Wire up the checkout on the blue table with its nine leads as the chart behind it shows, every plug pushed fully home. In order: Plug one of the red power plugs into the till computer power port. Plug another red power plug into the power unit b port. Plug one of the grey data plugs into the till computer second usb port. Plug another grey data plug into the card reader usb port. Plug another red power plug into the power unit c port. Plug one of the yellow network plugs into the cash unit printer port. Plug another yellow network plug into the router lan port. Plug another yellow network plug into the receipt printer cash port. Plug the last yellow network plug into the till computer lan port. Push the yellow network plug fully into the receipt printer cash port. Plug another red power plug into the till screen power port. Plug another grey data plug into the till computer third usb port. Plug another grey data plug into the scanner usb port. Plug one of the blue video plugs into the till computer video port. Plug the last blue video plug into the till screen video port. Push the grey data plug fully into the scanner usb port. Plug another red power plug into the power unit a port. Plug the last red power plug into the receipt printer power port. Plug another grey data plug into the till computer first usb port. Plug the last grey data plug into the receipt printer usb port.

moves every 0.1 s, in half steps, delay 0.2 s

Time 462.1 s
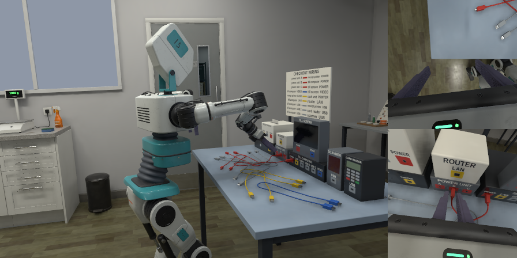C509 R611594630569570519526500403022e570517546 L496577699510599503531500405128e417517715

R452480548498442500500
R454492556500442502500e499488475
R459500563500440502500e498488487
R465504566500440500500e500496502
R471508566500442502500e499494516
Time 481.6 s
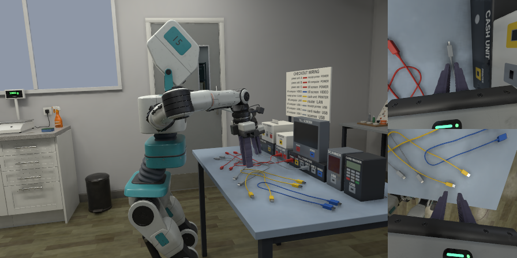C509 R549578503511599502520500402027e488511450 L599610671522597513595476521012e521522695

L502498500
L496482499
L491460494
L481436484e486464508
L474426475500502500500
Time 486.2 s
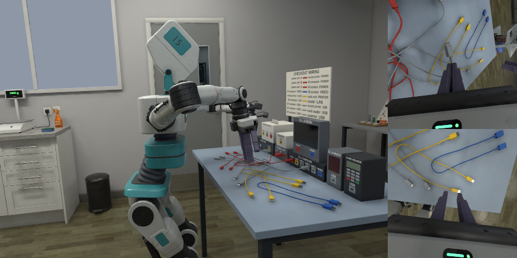C509 R553574514517598501517499401027e495505454 L577584583502574433493433426003e528533687

R534470596499508484500e561448573 L500496500464500505500
R536470597502510482500e554450578 L500496500462500505500
R534470596502510482500e549454585 L500496500463500503500
R534470596500508482500e543458590 L500496502465500503500
R534468594500508482500e538462597 L500496502464500505500
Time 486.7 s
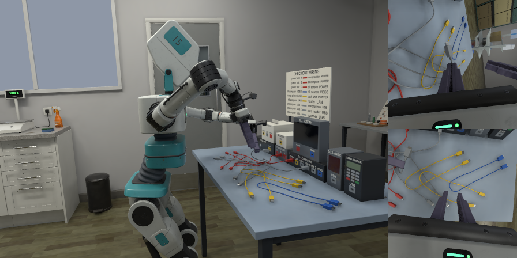C509 R563566544534594499506496400027e514487479 L577583583500544410496410456003e520551692

R534470594499508484500e531468600 L500496502464500505500
R536474597499508484500e528474605 L500496502465500503500
R536480595498508481500 L502496502467500504500
R537492591498508481500 L500496502479500502500
R537510583497508483500
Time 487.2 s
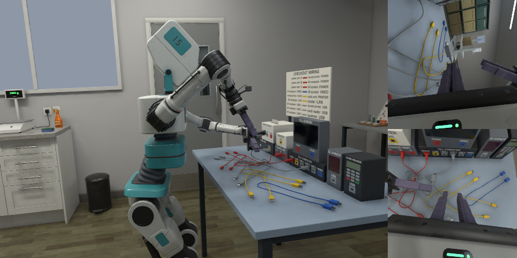C509 R572558571548587493497494400027e523479508 L577582584499512401499401488003e514566689

R532532555498506487500
R523548527500502492500
R515550505
R509540498 L500500500
R505524497500500498500
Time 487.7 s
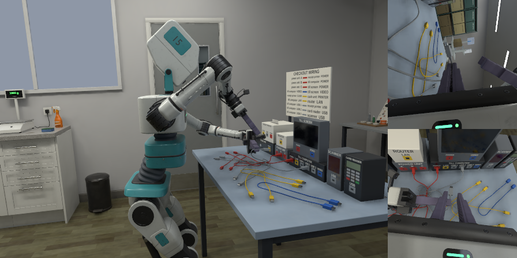C509 R580564586557581488490492401027e527482525 L577581584499506400499400494003e514567689

hold
hold
hold
R519514498498498502500
R538530495496496501500
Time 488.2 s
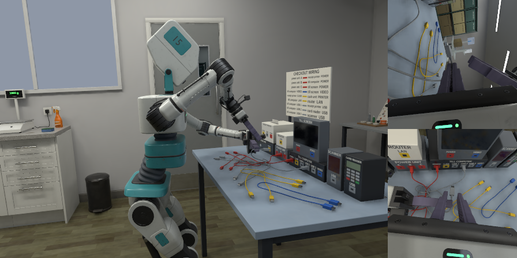C509 R581569586558581488490493401027e529485526 L577581584499506400499400494003e514567689

R536540493496496501500
R524542494496496501500e510520510
R511536494
R505528497
R502516498
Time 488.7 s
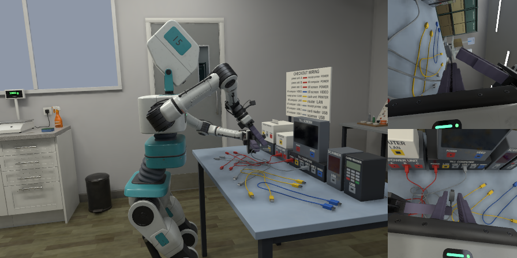C509 R588579585557581487493489401027e532491528 L577581584499506400499400494003e514567689

hold
hold
R498500500500500500473
hold
hold
hold
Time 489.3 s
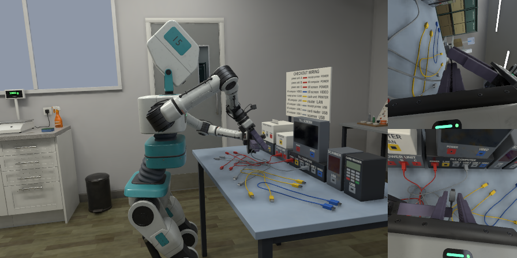C509 R588581584557581487493489401027e533492529 L577581584499506400499400494003e514567689

hold
hold
L500500500500500500515
hold
hold
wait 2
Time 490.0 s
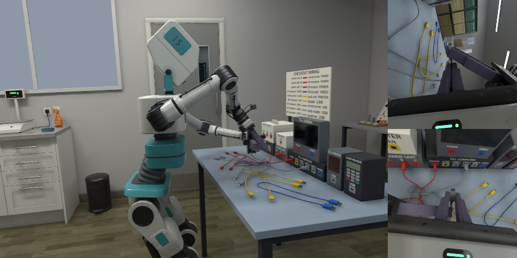C509 R588581584557581487493489401016e533492529 L577581584499506400499400494018e514567689

hold
L501500504
L501498525
L499496547502500500500
L494496562508502500500
L487496567515502497500
